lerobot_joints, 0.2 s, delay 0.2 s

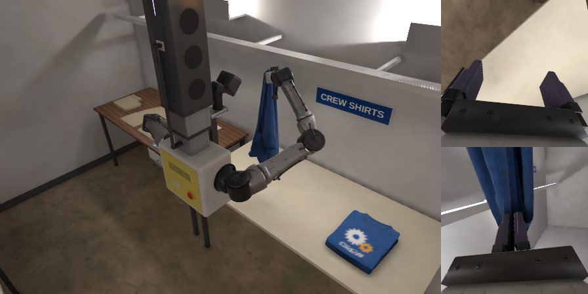R joints 101 19 -51 89 84 -64 15, 554 31 897, 47 81 -34, -86 51 0, 5. L joints 61 78 -83 125 73 -76 -2, 369 381 340, 1 0 -100, 77 64 0, 94. Torso joints 588. Base. Camera -673 -966 1529, 54 63 -55, 73 -68 -7
{"right_j1.pos": 100.9, "right_j2.pos": 19.3, "right_j3.pos": -51.2, "right_j4.pos": 88.6, "right_j5.pos": 83.6, "right_j6.pos": -64.3, "right_j7.pos": 15.0, "right_grip.pos": 6, "left_j1.pos": 61.4, "left_j2.pos": 78.3, "left_j3.pos": -82.8, "left_j4.pos": 124.6, "left_j5.pos": 73.0, "left_j6.pos": -75.9, "left_j7.pos": -2.3, "left_grip.pos": 100, "t1.pos": 588.2, "forward.pos": 0.0, "left.pos": 0.0, "turn_left.pos": 0.0}

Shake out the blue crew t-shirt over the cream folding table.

{"right_j1.pos": 100.9, "right_j2.pos": 19.3, "right_j3.pos": -51.2, "right_j4.pos": 88.6, "right_j5.pos": 83.5, "right_j6.pos": -64.2, "right_j7.pos": 15.1, "right_grip.pos": 0, "left_j1.pos": 61.4, "left_j2.pos": 78.3, "left_j3.pos": -82.8, "left_j4.pos": 124.6, "left_j5.pos": 73.0, "left_j6.pos": -75.9, "left_j7.pos": -2.3, "left_grip.pos": 100, "t1.pos": 588.3, "forward.pos": 0.1, "left.pos": 0.0, "turn_left.pos": 0.0}
